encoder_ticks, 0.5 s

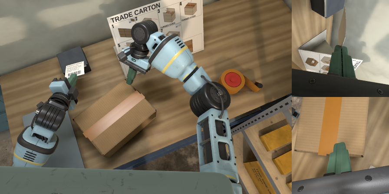R joints 95 30 -63 60 104 -105 -94, 554 -195 188, -35 44 -83, 79 61 0, 0. L joints 68 14 -47 98 19 -63 131, 635 1 211, 79 -41 -46, 50 -3 87, 0. Torso joints 462. Base. Camera 201 -132 967, 32 -12 -94, -36 -93 -1
3127,2385,1329,2730,3228,851,977,0,2818,2204,1513,3164,2261,1329,3536,0,462,0,0,2048

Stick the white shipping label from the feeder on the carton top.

3126,2384,1328,2729,3227,852,976,0,2865,2329,1474,3184,2830,1453,3062,0,462,0,0,2048
